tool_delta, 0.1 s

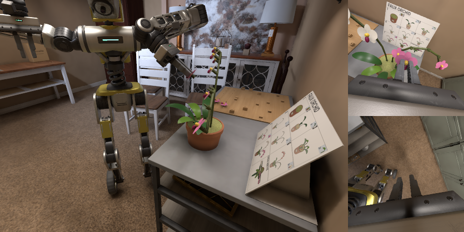R -532 79 631, 4 99 -14, -70 -7 -71, 19. L 51 132 589, 75 63 -21, -28 1 -96, 10. Base. Camera 1244, 0 46 89, 100 0 0

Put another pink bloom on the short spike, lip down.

R500500500 L500514517500505501490 B500500500
